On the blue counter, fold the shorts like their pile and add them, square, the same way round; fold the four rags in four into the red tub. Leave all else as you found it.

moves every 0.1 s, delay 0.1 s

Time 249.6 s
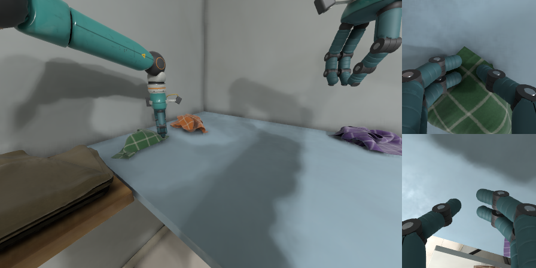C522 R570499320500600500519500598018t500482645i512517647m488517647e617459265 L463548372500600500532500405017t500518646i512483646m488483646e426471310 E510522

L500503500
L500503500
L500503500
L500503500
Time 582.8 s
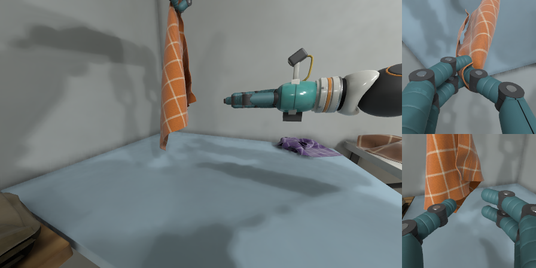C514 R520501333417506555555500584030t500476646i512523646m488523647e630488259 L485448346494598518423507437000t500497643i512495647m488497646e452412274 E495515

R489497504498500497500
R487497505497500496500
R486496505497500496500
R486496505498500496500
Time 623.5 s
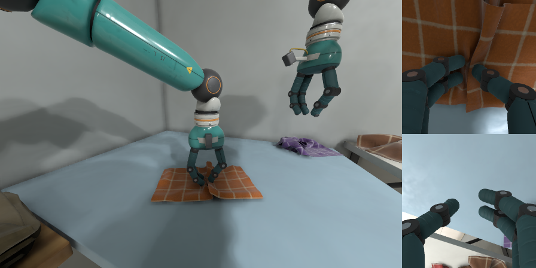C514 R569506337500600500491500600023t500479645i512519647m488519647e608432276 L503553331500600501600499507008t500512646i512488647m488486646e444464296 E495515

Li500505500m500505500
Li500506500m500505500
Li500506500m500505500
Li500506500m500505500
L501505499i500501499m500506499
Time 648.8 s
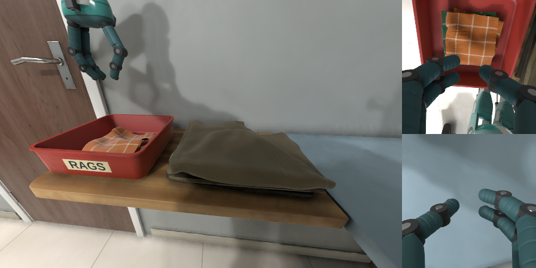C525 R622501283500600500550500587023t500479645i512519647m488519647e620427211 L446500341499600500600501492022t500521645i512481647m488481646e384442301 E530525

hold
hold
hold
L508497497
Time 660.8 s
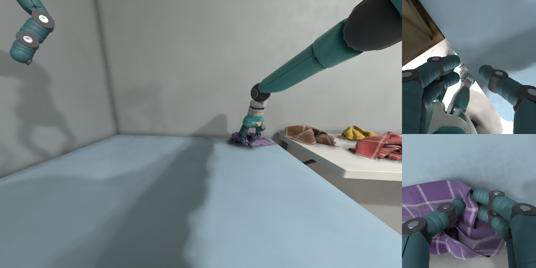C515 R557552404497595531402503483007t500488646i512512647m488512647e579470319 L439489295500600500564500576022t500521645i512481647m488481646e390429239 E480515

Rt500505500i500494500m500494500
Rt500506500i500494500m500494500
Rt500506500i500494500m500494500
Rt500507499i500493499m500493499
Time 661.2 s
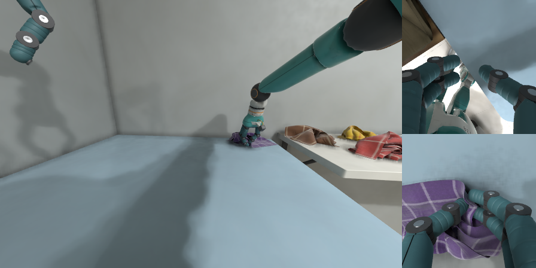C515 R557552404497595531402503483000t500492647i512507648m488507648e579470319 L439489295500600500564500576022t500521645i512481647m488481646e390429239 E480515

Rt500509496i500492497m500492497
Rt500521489i500483492m500482492
Rt500530481i500475486m500475486
Rt500532479i500473485m500473484
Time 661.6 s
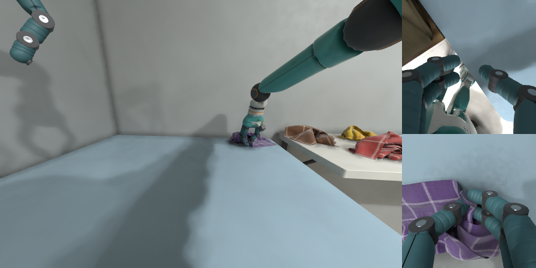C515 R557552404497595531402503483000t500493647i512506648m488506648e579470319 L439489295500600500564500576022t500521645i512481647m488481646e390429239 E480515

hold
hold
hold
R498492499 L501501502500498497500t500503500i500496500m500496500
R496482497 L502502504501496494500
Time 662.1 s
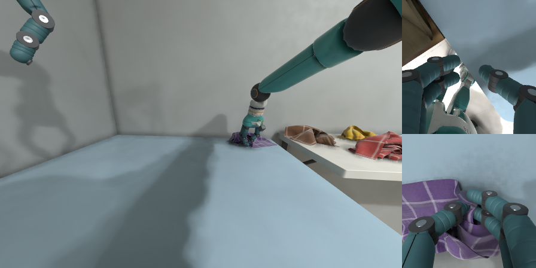C515 R557552404497595531402503483000t500494647i512506648m488506648e579470319 L439489295500600500564500576022t500521645i512481647m488481646e390429239 E480515

R495472496 L503502506502494491500t500503500i500496500m500496500
R493465494e505474496 L504503508502493489500
R493462494 L505504509502492488500
R492462494 L505504508502492488500
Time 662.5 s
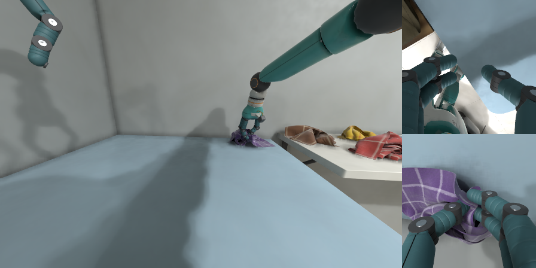C515 R555541402497595531402503483000t500494647i512506648m488506648e581462318 L441490298513599502557491581029t500524645i512477647m488477646e388432238 E480515

R493463494 L504505508502492488500
R491461494 L504504509503492487500
R489464492 L505504508503492487500
R485467488e501479494 L505505508502492488500
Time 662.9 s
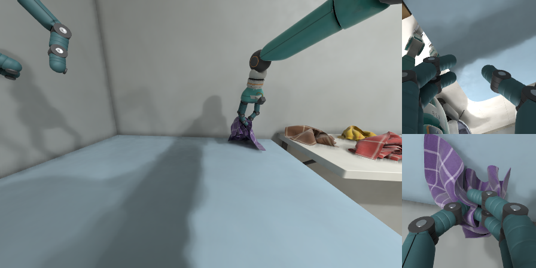C515 R548519401497595531402503482000t500494647i512506648m488506648e581448317 L441487304531595508543478587030t500524645i512477647m488477646e381432237 E480515

R483467486500501500500e500478493 L505505508502492488500
R483468485e500480493 L504504508502492487500
R482470485500501501500e499482494 L504504507500492487500
R482470485500502501500 L503505507498493487500
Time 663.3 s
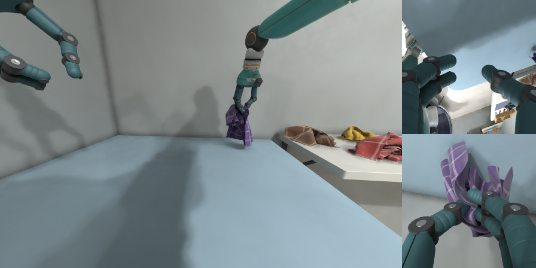C515 R541505395497595531401503483000t500494647i512506648m488506648e582439314 L444489307547587516527469591030t500524645i512477647m488477646e378436234 E480515

R482468485 L503503507497493487500
R482468485500501500500 L503503507497493487500
R482469485500501500500 L503504507497494487500
R482469485500501500500 L503505507497494487500
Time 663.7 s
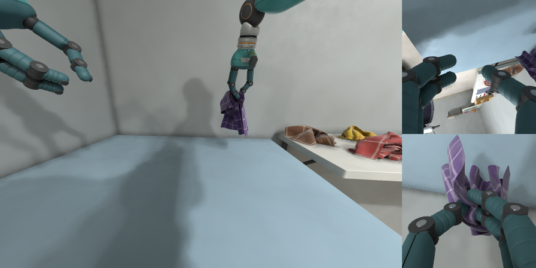C515 R533491388497595532401502485000t500494647i512506648m488506648e581432311 L445490310561577519511469594030t500524645i512477647m488477646e375441233 E480515

R482468486500502500500e491483494 L503504506497493487500
R482469485 L503504506497493487500
R480473482499501501500 L503504506497493487500
R477478480 L504505507497493487500
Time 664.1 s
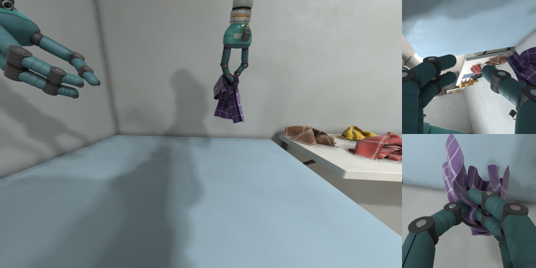C515 R525477381498595532401502487000t500494647i512506648m488506648e578425309 L447492313573565522495473596030t500524645i512477647m488477646e374447233 E480515

R475480478499501502500 L504504507497493487500
R475481477 L504505506497494487500
R475482477500500502500e491487494 L504504506498494487500
R474482477499500502500e490486492 L504504507498494487500
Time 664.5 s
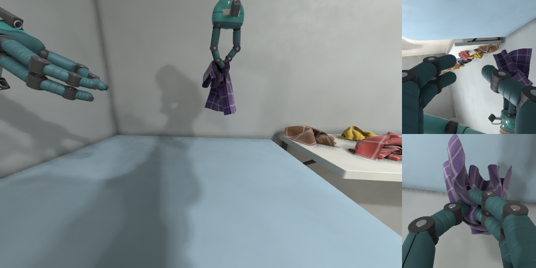C515 R515468372496595531401499489000t500494647i512506648m488506648e575420307 L449494316582550527480480596030t500524645i512477647m488477646e372454233 E480515

R474482477499501502500 L505504508498494486500e498516501
R474482477499501502500 L505504509499495486500
R475482477499500502500 L505504510500496486500
R475482477499500502500 L506504510500496486500
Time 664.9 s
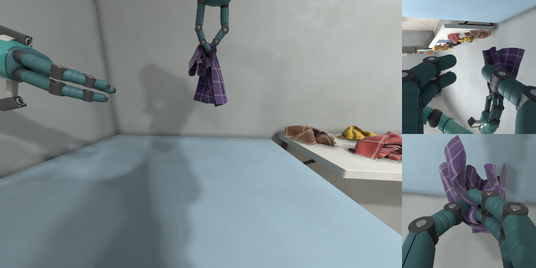C515 R506464359493595530401496490000t500494647i512506648m488506648e572420302 L454500319588533533469488594030t500524645i512477647m488477646e373466232 E480515

R475482477499500502500e486488493 L506504510499495486500
R475483478500501502500 L505504509499495486500
R480486482500501502500 L504503507500496488500
R486491488 L503503505500497492500
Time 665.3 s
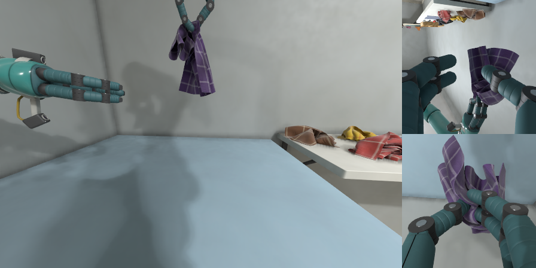C515 R492452351491595529401493490000t500494647i512506648m488506648e563410301 L454496325591514539461497592030t500524645i512477647m488477646e372473235 E480515

R493494494 L502501503
L501501501500500499500
hold
L500500500
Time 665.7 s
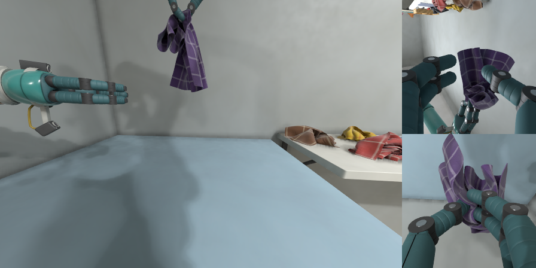C515 R488449347490595529401492490000t500494647i512506648m488506648e561409301 L455497326591507542458500591030t500524645i512477647m488477646e372478235 E480515

R500500500
hold
hold
hold
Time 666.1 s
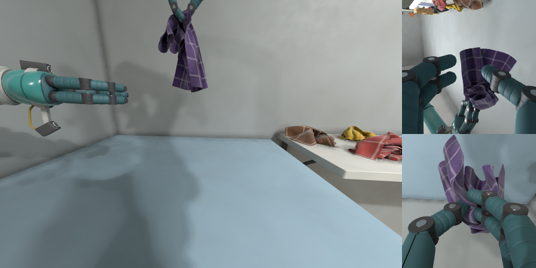C515 R488449347490595529401492490000t500494647i512506648m488506648e561409301 L455497326591507542458500591030t500524645i512477647m488477646e372478235 E480515

E503500
E519500
E543500
E559500
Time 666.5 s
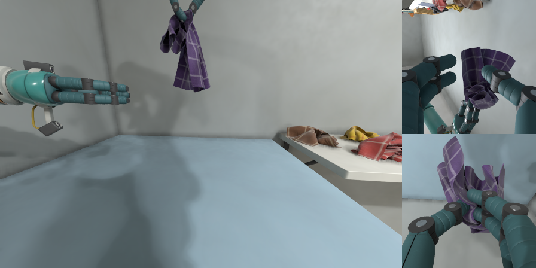C515 R489449347490595529401492491000t500494647i512506648m488506648e561409300 L456497327591507541459500591030t500524645i512477647m488477646e372478236 E481515

E554500
hold
hold
hold
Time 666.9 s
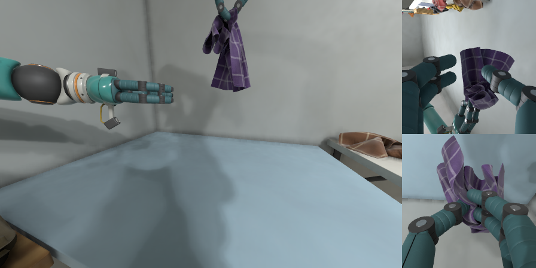C516 R515452340497595531401492515000t500494647i512506648m488506648e574412278 L478500328598507518482500598030t500524645i512477647m488477646e376481260 E494515

hold
hold
hold
hold
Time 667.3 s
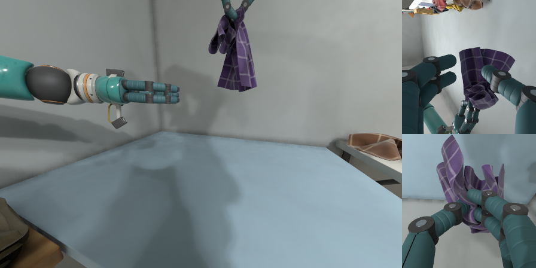C516 R519452340498595531402492518000t500494647i512506648m488506648e576412275 L481500328599507515485500599030t500524645i512477647m488477646e377481263 E495515

hold
hold
hold
hold
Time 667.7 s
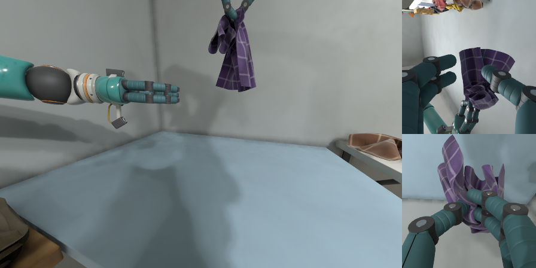C516 R519452340498595531402492518000t500494647i512506648m488506648e576412275 L482500328599507515485500599030t500524645i512477647m488477646e377481264 E495515

hold
hold
hold
hold
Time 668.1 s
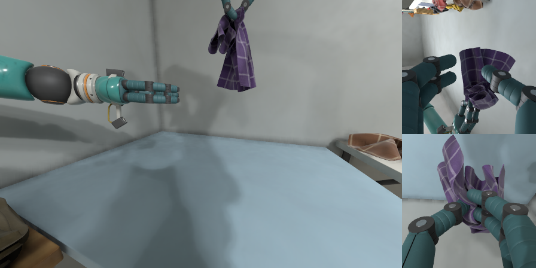C516 R519452340498595531402492518000t500494647i512506648m488506648e576412275 L482500328599507515485500599030t500524645i512477647m488477646e377481264 E495515

hold
hold
hold
hold
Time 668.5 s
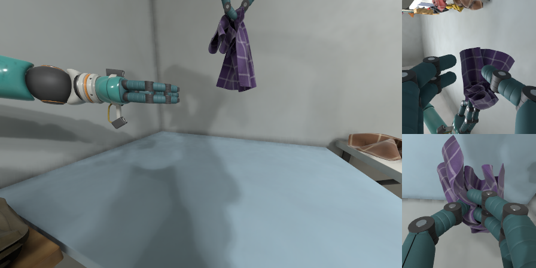C516 R519452340498595531402492518000t500494647i512506648m488506648e576412275 L482500328599507515485500599030t500524645i512477647m488477646e377481263 E495515

hold
hold
hold
R500500498 L502497503
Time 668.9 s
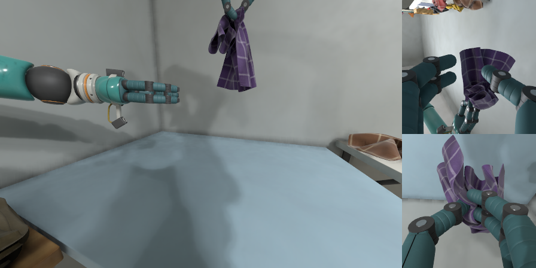C516 R519452340498595531402492518000t500494647i512506648m488506648e576412275 L482500328599507515485500599030t500524645i512477647m488477646e377481263 E495515

R500500496 L505494507500501501500
R500500494 L508492511500503502500
R499500492 L510490514499503502500
R499500492e506503500 L510488515499503502500
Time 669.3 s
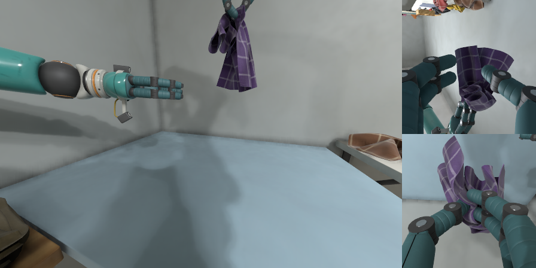C516 R519452338498595531402492518000t500494647i512506648m488506648e577412274 L484497332599509512488500599030t500524645i512477647m488477646e379479267 E495515

R499500491e506504501 L510488515500503502500
R500500492 L510488516500503502500
R500500492 L511488515500503502500
R499500491 L510488515500503502500
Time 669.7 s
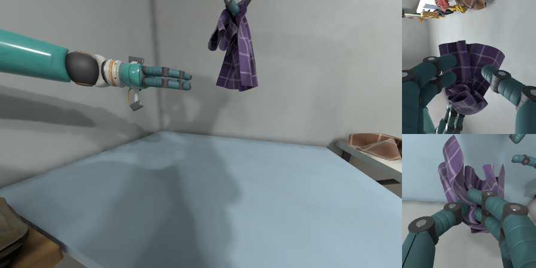C516 R518452334498595531402492518000t500494647i512506648m488506648e579412274 L489491340599513507493500600030t500524645i512477647m488477646e388474275 E495515

R499500491e505502500 L510488515500503502500
R499499492e505504502 L510489515500503502500
R500500492e505504501 L511490515500503502500
R499501491 L514493512499503502500
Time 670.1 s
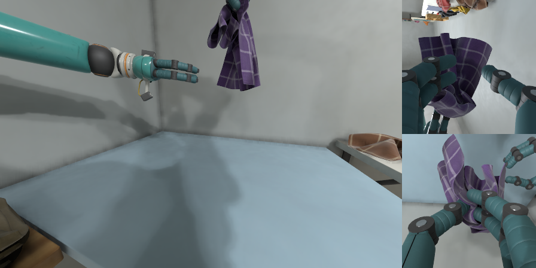C516 R518452330498595531402492518000t500494647i512506648m488506648e581413274 L493487345599515503497500600030t500524645i512477647m488477646e395472280 E495515

R499500491 L516496508
R499499491 L518499504
R499500492 L519503501
R499500494 L517503500
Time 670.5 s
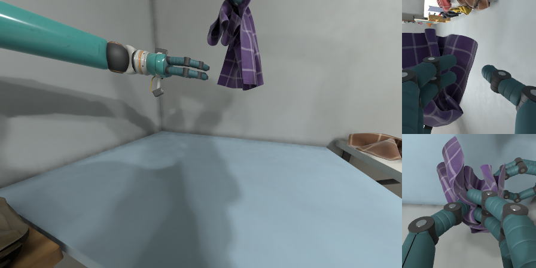C516 R518452326498595531402492518000t500494647i512506648m488506648e582413273 L501486348599517500500500600030t500524645i512477647m488477646e403470285 E495515

R500500496 L512502500
R500500497 L506501500
hold
hold
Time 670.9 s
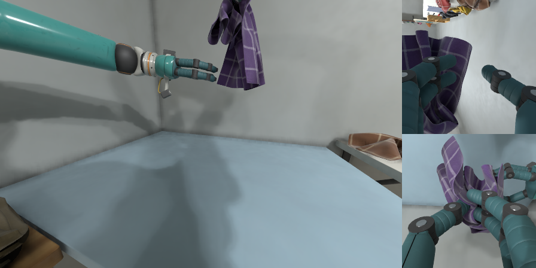C516 R517452324498595531402492518000t500494647i512506648m488506648e583413273 L505487348599517501499500600030t500524645i512477647m488477646e406471286 E495515

hold
hold
hold
hold
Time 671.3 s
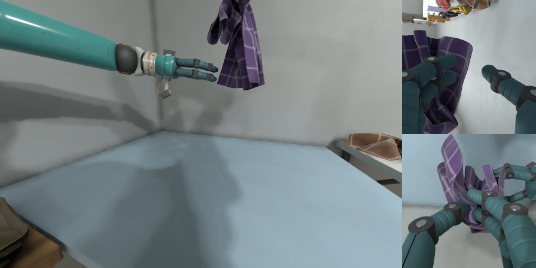C516 R518452325498595531402492518000t500494647i512506648m488506648e583413273 L505486348599517501499500600030t500524645i512477647m488477646e406471286 E495515

hold
hold
hold
hold
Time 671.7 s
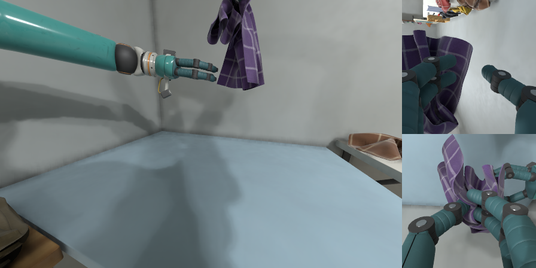C516 R517452325498595531402492518000t500494647i512506648m488506648e583413273 L505487348599517501499500600030t500524645i512477647m488477646e406471286 E495515

hold
hold
hold
hold
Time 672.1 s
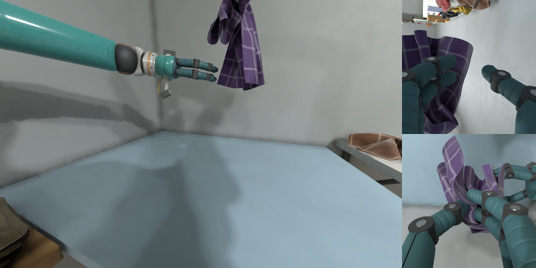C516 R517452325498595531402492518000t500494647i512506648m488506648e583413273 L505487348599517501499500600030t500524645i512477647m488477646e406471286 E495515

hold
hold
L503501500t500499500i500502499m500501500
L507501500t500493498i500506498m500505499
L511502500t500497499i500503499m500502499
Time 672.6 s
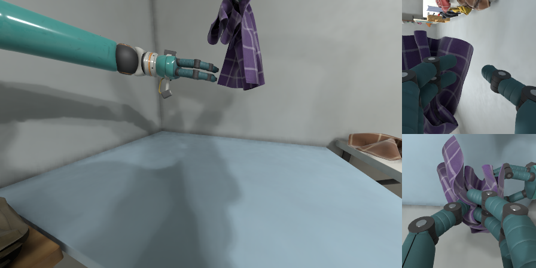C516 R517452325498595531402492518000t500494647i512506648m488506648e583413273 L506487348599517501499500600029t500524645i512478646m488477646e406471286 E495515

L513503500t500492498i500507499m500506499
L514504500t500502501i500498501m500499501
L514503500
L512502500
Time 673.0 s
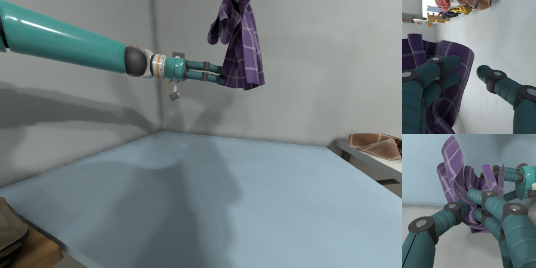C516 R517452325498595531402492518000t500494647i512506648m488506648e583413273 L512488348599517500500500600021t500519644i512482646m488481646e410472288 E495515

L508501500t500502501
L504501500
hold
hold
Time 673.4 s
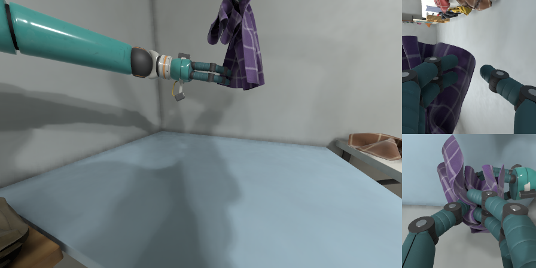C516 R517452325498595531402492518000t500494647i512506648m488506648e583413273 L515489348599517501499500600026t500522645i512479646m488479647e412472288 E495515

Lt500496500i500504500m500505500
Lt500495500i500505500
Lt500495500m500505500
Lt500495500i500505500m500506500
Lt500495500i500505500m500505500
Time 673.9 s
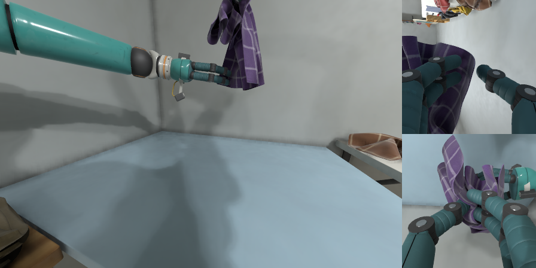C516 R517452325498595531402492518000t500494647i512506648m488506648e583413273 L515489348599517501499500600016t500517645i512483646m488484647e412472288 E495515

Lt500495500i500505500m500506500
Lt500495500i500505500m500506500
Lt500495500i500505500m500506500
Lt500495500i500505500m500506500
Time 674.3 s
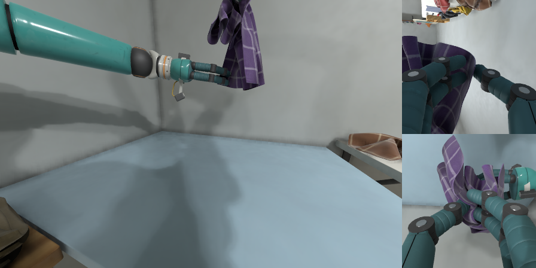C516 R517452325498595531402492518000t500494647i512506648m488506648e583413273 L515489348599517501499500600004t500511646i512489647m488490647e412472288 E495515

Lt500495500i500505500m500506500
Lt500495500i500505500m500506500
Lt500495500i500505500m500506499
Lt500494500i500506500
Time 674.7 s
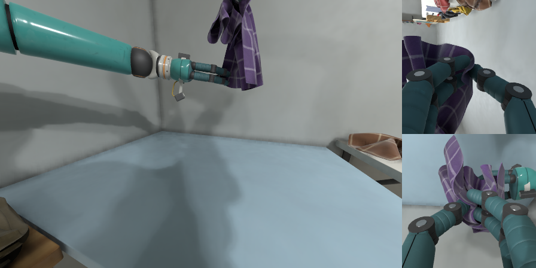C516 R517452325498595531402492518000t500494647i512506648m488506648e583413273 L515489348599517501499500600000t500507647i512494647m488495648e412472288 E495515

Lt500493497i500505498m500507497
Lt500481490i500515493m500516492
Lt500471482i500523487m500524487
Lt500469479i500525485m500526485
hold
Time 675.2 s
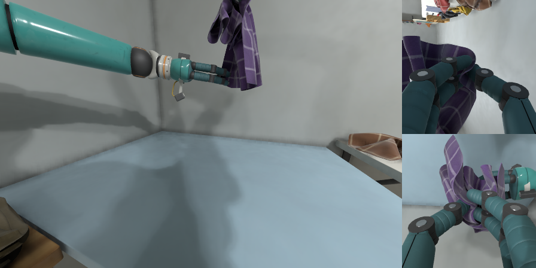C516 R517452325498595531402492518000t500494647i512506648m488506648e583413273 L515489348599517501499500600000t500505646i512496647m488497647e412472288 E495515

hold
Li500523487
hold
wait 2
R501501501499502503500 L495497499501500503500
